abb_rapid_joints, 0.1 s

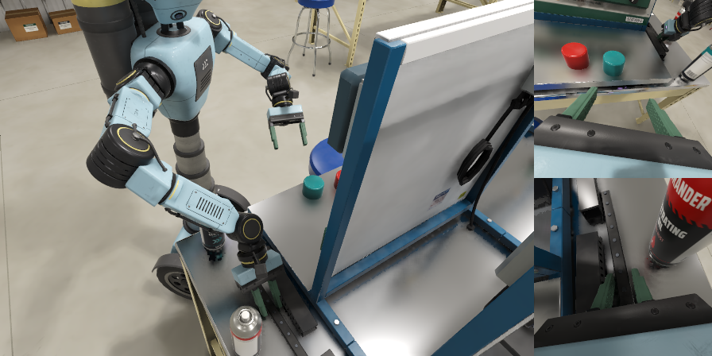R joints -58 115 19 95 -131 42 101, 472 -582 18, 43 -44 -79, -71 -71 1, 30. L joints 51 23 -64 118 -137 58 19, 417 -86 118, 38 -74 -56, -89 -45 -1, 86. Torso joints 325. Camera 530 -920 793, -16 69 -71, 97 24 2
T_ROB_R: MoveAbsJ [-58.2,115.0,18.7,94.9,-131.2,42.1,101.0], vmax, fine, tool0;
T_ROB_R: g_MoveTo 30.5;
T_ROB_L: MoveAbsJ [51.0,23.4,-64.5,117.7,-136.7,57.9,18.7], vmax, fine, tool0;
T_ROB_L: g_MoveTo 86.4;
Set_torso [324.6];

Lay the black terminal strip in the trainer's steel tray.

T_ROB_R: MoveAbsJ [-58.1,114.9,18.7,94.9,-131.2,42.2,101.0], vmax, fine, tool0;
T_ROB_R: g_MoveTo 0.5;
